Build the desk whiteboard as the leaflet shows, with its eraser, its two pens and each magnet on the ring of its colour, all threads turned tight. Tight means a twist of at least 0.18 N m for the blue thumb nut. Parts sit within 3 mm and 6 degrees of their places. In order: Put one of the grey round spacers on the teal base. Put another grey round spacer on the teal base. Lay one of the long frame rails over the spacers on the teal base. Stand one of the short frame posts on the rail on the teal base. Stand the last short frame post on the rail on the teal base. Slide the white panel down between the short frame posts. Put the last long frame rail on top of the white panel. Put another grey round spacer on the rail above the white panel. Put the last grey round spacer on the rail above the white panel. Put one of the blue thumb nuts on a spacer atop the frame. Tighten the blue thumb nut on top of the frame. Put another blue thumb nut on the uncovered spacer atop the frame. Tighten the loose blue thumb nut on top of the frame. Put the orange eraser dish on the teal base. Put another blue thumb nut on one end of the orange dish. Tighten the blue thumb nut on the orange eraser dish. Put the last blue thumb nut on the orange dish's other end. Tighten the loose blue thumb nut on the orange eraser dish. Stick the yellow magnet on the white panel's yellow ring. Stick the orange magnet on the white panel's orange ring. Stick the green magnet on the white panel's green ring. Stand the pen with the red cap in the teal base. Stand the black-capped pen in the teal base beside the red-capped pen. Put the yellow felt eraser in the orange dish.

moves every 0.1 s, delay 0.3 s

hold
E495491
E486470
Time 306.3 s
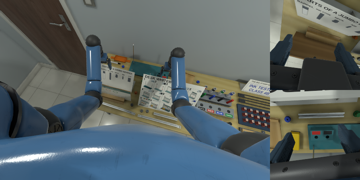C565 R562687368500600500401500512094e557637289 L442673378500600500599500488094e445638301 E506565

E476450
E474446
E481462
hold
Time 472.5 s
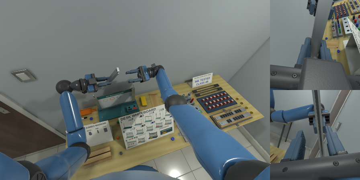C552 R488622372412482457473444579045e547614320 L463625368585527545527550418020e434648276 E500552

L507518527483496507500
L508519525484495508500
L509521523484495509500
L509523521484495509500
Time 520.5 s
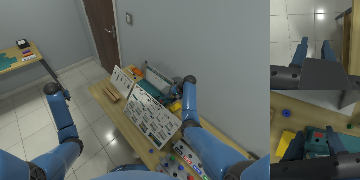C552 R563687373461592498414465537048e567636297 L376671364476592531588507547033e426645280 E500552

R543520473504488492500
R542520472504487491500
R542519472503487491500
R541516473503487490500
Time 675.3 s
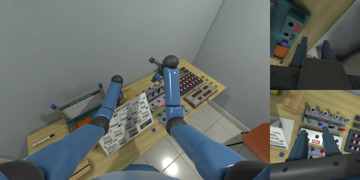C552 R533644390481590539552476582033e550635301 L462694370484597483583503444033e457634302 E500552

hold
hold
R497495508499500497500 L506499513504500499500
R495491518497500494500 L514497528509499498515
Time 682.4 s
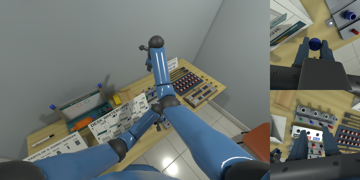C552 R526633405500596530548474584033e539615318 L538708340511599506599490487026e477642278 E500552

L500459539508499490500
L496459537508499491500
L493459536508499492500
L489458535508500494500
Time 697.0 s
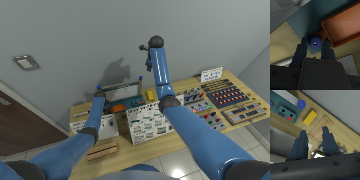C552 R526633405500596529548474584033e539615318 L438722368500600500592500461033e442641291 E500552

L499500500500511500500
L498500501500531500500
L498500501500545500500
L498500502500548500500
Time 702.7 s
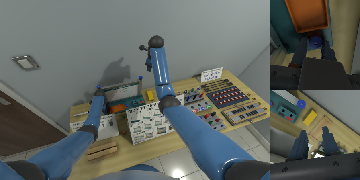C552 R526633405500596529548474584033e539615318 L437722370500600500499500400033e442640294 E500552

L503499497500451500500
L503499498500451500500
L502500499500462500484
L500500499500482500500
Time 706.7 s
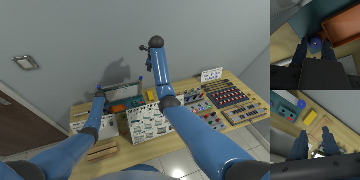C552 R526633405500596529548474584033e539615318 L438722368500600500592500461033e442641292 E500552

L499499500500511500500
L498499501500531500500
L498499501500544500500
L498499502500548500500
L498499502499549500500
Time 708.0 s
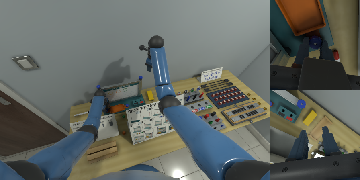C552 R526633405500596529548474584033e539615318 L437722370500600500466500406026e442640294 E500552

hold
L500500499500488500500
L500500498500469500500
L499500497500456500500
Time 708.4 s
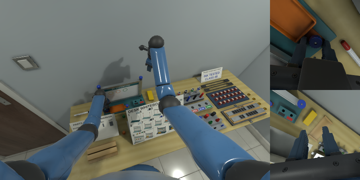C552 R526633405500596529548474584033e539615318 L438722371500600500436500423036e442639295 E500552

L499499497500451500500
L500500496500451500500
L501500496500451500500
L501500497500451500500
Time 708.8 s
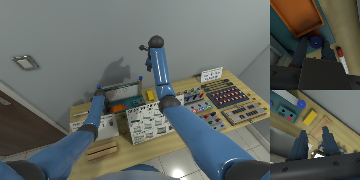C552 R526633405500596529548474584033e539615318 L437722371500600500471500404033e442639294 E500552

L501499497500451500500
L502499497500451500500
L503500498500451500500
L502500499500462500485
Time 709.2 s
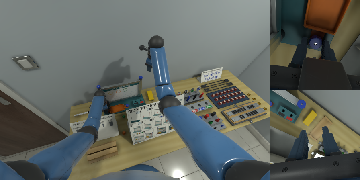C552 R526633405500596529548474584033e539615318 L438722369500600500544500410033e442640293 E500552

L501500499500482500500
hold
hold
hold
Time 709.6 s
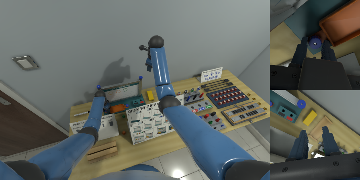C552 R526633405500596529548474584033e539615318 L438722369500600500591500458033e442641292 E500552

hold
L499500500500511500500
L498500501500531500500
L498500501500545500500
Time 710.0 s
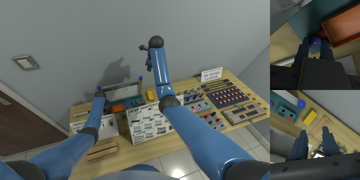C552 R526633405500596529548474584033e539615318 L438722368500600500592500461027e443641292 E500552

L498500502500548500500
L498500502499549500500
L499500503499549500500
L499500503499549500500
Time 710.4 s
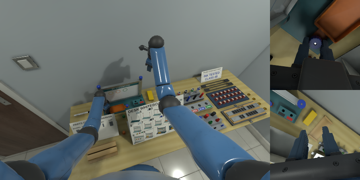C552 R526633405500596530548474584033e539615318 L438722369500600500576500435027e442641292 E500552

L500500503500549500500
L500500503499549500500
L501499503499549500500
L501499503500537500500
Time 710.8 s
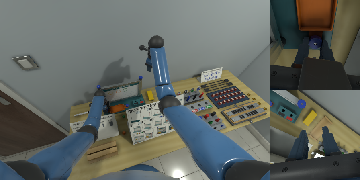C552 R526633405500596530548474584033e539615318 L437722370500600500512500401027e442640294 E500552

L500499502500518500500
hold
hold
L500499501500500500510
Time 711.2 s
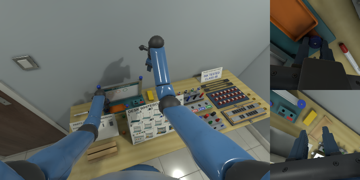C552 R526633405500596529548474584033e539615318 L438722371500600500439500420027e442639295 E500552

L500499501500500500506
hold
hold
hold
L500500501
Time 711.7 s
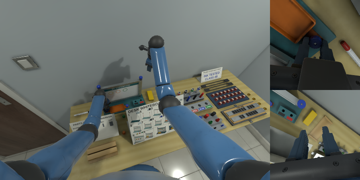C552 R526633405500596529548474584033e539615318 L438722371500600500435500424027e442639295 E500552

L500500500500496500500
L499499499500479500500
L499499497500460500500
L499500496500452500500
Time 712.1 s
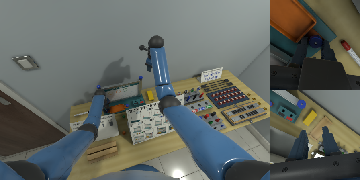C552 R526633405500596529548474584033e539615318 L438722371500600500436500423033e442639295 E500552

L500500496500452500500
L500500497500451500500
L501500497500451500500
L501500497500451500500
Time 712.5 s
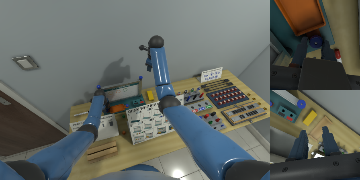C552 R526633405500596529548474584033e539615318 L437722371500600500471500404033e442640294 E500552

L502500497500451500500
L502499498500451500500
L502499498500455500485
L501500498499472500500
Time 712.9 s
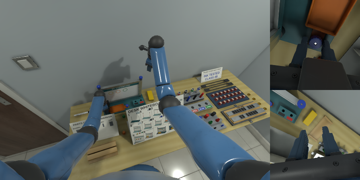C552 R526633405500596529548474584033e539615318 L438722369500600500544500410033e442641292 E500552

L501500499499490500500
hold
hold
hold
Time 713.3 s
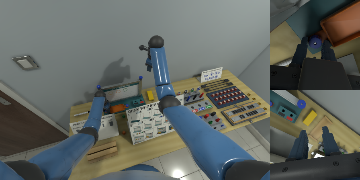C552 R526633405500596529548474584033e539615318 L438722368500600500592500460031e442641292 E500552

L500500500500504500500
L499500501500521500500
L498500502500539500500
L498500502500547500500
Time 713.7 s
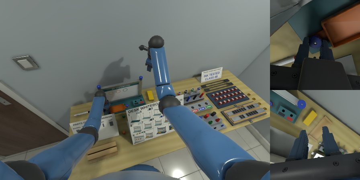C552 R526633405500596529548474584033e539615318 L438722368500600499592500461026e443641292 E500552

L498500503500549500500
L499500503500549499500
L500500503500549499500
L500500503500549499500
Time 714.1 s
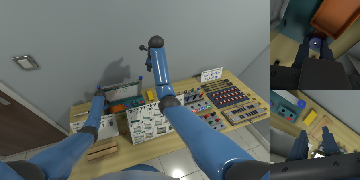C552 R526633405500596530548474584033e539615318 L438722369500600499563500422026e442640293 E500552

L501500503500549499500
L501499503500549500500
L502499503500546500510
L501499502500529500507
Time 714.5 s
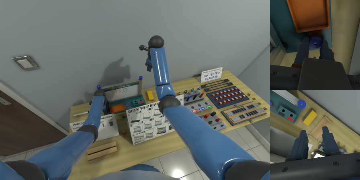C552 R526633405500596530548474584033e539615318 L437722370500600500484500401026e442640294 E500552

hold
hold
L500500500500496500500
L500500499500479500500
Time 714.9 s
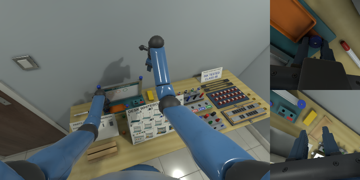C552 R526633405500596529548474584033e539615318 L438722371500600500436500423035e442639295 E500552

L499500498500461500500
L499500497500453500500
L499500496500451500500
L500500496500451500500
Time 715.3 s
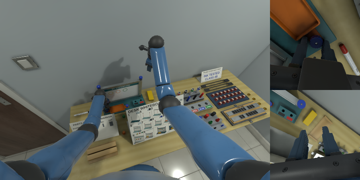C552 R526633405500596529548474584033e539615318 L438722371500600500454500411033e442639295 E500552

L501500496500451500500
L501499497500451500500
L502499497500451500500
L502499498500451500500
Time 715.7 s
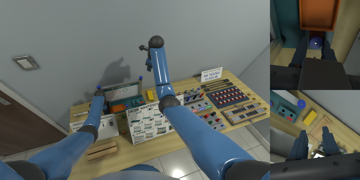C552 R526633405500596529548474584033e539615318 L437722370500600500526500404033e442640293 E500552

L502500498500454500484
L502500499500471500500
L501500499
hold
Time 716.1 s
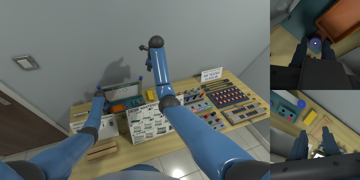C552 R526633405500596529548474584033e539615318 L438722369500600500585500447033e442641292 E500552

hold
hold
L500500500500503500500
L499500500500521500500
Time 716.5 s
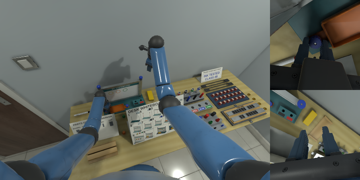C552 R526633405500596529548474584033e539615318 L438722368500600500592500461027e443641291 E500552

L498500501500540500500
L498500502500547500500
L498500502499548500500
L498500503499549500500
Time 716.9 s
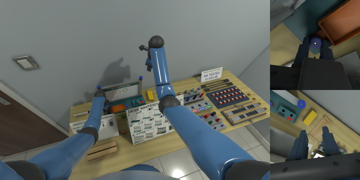C552 R526633405500596529548474584033e539615318 L438722369500600500582500442027e442641292 E500552

L499500503500549500500
L499500503500549500500
L500500503499549500500
L500500503499549500500
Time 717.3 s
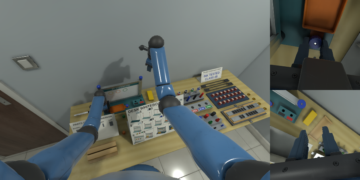C552 R526633405500596530548474584033e539615318 L437722370500600500521500402027e442640293 E500552

L501500503500546500510
L500500503500529500506
L500500502
hold
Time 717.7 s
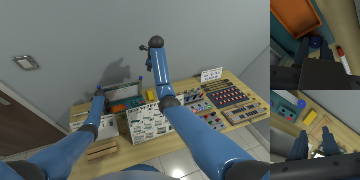C552 R526633405500596530548474584033e539615318 L438722371500600500450500413027e442639295 E500552

L501499500500496500500
L500499499500479500500
L499499497500461500500
L499500496500453500500
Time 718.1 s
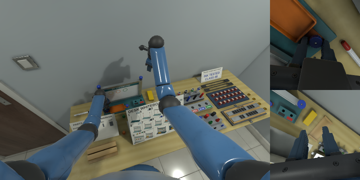C552 R526633405500596529548474584033e539615318 L438722371500600500437500423033e442639295 E500552

L499500497500451500500
L500500497500451500500
L501500497500451500500
L501500497500451500500
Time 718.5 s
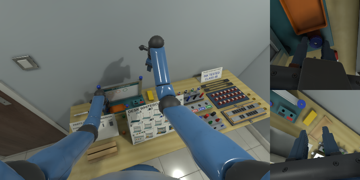C552 R526633405500596529548474584033e539615318 L437722370500600500489500401033e442639294 E500552

L502499497500451500500
L502499497500451500500
L502500498499454500485
L501500499499472500500
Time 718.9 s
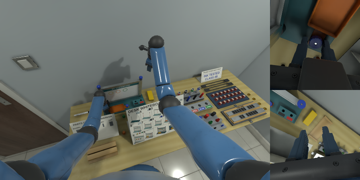C552 R526633405500596529548474584033e539615318 L438722369500600500560500420033e442641293 E500552

hold
L500500500500499500500
L500500500500503500500
L499500500500521500500
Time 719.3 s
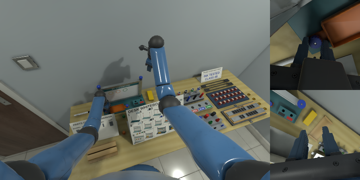C552 R526633405500596529548474584033e539615318 L438722368500600499592500461027e442641292 E500552

L498500501500540500500
L498500502500547500500
L498500502500548500500
L499500503500549500500
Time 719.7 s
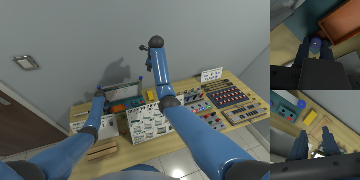C552 R526633405500596529548474584033e539615318 L438722369500600499582500442026e442641292 E500552

L499500503500549499500
L500500503500549499500
L500500503500549500500
L501500503500549500500
